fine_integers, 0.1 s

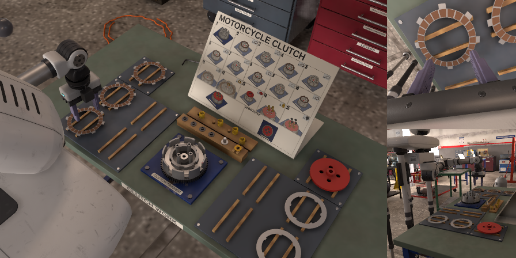R 539 340 64, -1 0 -100, 99 -16 -1, 61. Base. Camera 34 -474 1026, 51 40 -76, 62 -79 0
53853,33990,6439,-23857,-20288,74,6077,0,0,0

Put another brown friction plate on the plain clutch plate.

53553,36050,4769,-22957,-21303,94,6077,-4,-14,0
